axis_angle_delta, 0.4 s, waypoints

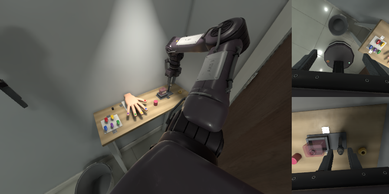R 284 -701 895, 0 0 -100, -41 -91 0, 34. L 512 19 1107, 0 0 -100, 0 -100 0, 110. Base. Head -57 41. Camera 100 -74 1310, 41 -62 -67, -83 -55 0

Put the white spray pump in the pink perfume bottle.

right position: 0.0 0.0 -0.3; gripper: 1.1
left position: 0.0 0.0 0.0; rotation: -0.73 -0.68 0.09 0.1
base: 0.0 0.0 0.0
head: 0.1 -0.1
